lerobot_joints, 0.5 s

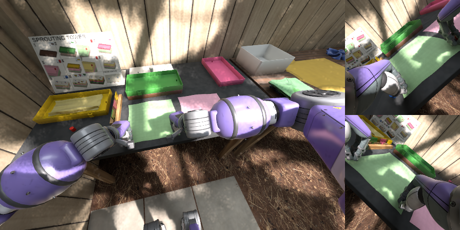R joints 92 47 -94 129 24 -76 81, 435 -86 26, 2 0 -100, 98 17 2, 0, tips 13 42 124, 21 52 125, 4 62 125, -13 52 122. L joints 58 46 -55 130 20 -82 58, 438 119 25, 1 0 -100, -99 14 -1, 0, tips 14 -41 125, 21 -52 126, 4 -58 126, -12 -52 122. Torso joints 406. Base. Camera 169 -16 480, 61 -13 -78, -21 -98 0
{"right_j1.pos": 92.0, "right_j2.pos": 46.9, "right_j3.pos": -93.9, "right_j4.pos": 129.5, "right_j5.pos": 23.8, "right_j6.pos": -76.1, "right_j7.pos": 81.4, "right_grip.pos": 0, "right_thumb_x.pos": 12.7, "right_thumb_y.pos": 41.8, "right_thumb_z.pos": 124.5, "right_index_x.pos": 20.8, "right_index_y.pos": 51.9, "right_index_z.pos": 125.5, "right_middle_x.pos": 4.1, "right_middle_y.pos": 62.3, "right_middle_z.pos": 125.1, "right_ring_x.pos": -12.7, "right_ring_y.pos": 52.1, "right_ring_z.pos": 121.8, "left_j1.pos": 58.4, "left_j2.pos": 46.4, "left_j3.pos": -55.3, "left_j4.pos": 130.3, "left_j5.pos": 19.7, "left_j6.pos": -82.2, "left_j7.pos": 57.8, "left_grip.pos": 0, "left_thumb_x.pos": 14.2, "left_thumb_y.pos": -40.7, "left_thumb_z.pos": 124.9, "left_index_x.pos": 20.7, "left_index_y.pos": -52.3, "left_index_z.pos": 126.1, "left_middle_x.pos": 3.8, "left_middle_y.pos": -57.8, "left_middle_z.pos": 125.5, "left_ring_x.pos": -12.4, "left_ring_y.pos": -52.1, "left_ring_z.pos": 121.9, "t1.pos": 405.7, "forward.pos": 0.0, "left.pos": 0.0, "turn_left.pos": 0.0}

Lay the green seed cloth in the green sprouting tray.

{"right_j1.pos": 92.4, "right_j2.pos": 45.8, "right_j3.pos": -93.8, "right_j4.pos": 128.5, "right_j5.pos": 24.0, "right_j6.pos": -77.0, "right_j7.pos": 80.8, "right_grip.pos": 41, "right_thumb_x.pos": 14.5, "right_thumb_y.pos": 19.4, "right_thumb_z.pos": 124.7, "right_index_x.pos": 20.9, "right_index_y.pos": 74.0, "right_index_z.pos": 125.4, "right_middle_x.pos": 4.1, "right_middle_y.pos": 74.3, "right_middle_z.pos": 125.4, "right_ring_x.pos": -12.8, "right_ring_y.pos": 75.0, "right_ring_z.pos": 121.8, "left_j1.pos": 59.3, "left_j2.pos": 45.4, "left_j3.pos": -55.6, "left_j4.pos": 129.6, "left_j5.pos": 19.5, "left_j6.pos": -83.3, "left_j7.pos": 57.2, "left_grip.pos": 42, "left_thumb_x.pos": 14.8, "left_thumb_y.pos": -19.7, "left_thumb_z.pos": 124.9, "left_index_x.pos": 20.7, "left_index_y.pos": -74.1, "left_index_z.pos": 125.0, "left_middle_x.pos": 3.8, "left_middle_y.pos": -74.2, "left_middle_z.pos": 125.5, "left_ring_x.pos": -12.4, "left_ring_y.pos": -74.5, "left_ring_z.pos": 121.9, "t1.pos": 405.7, "forward.pos": -0.1, "left.pos": 0.0, "turn_left.pos": 0.0}
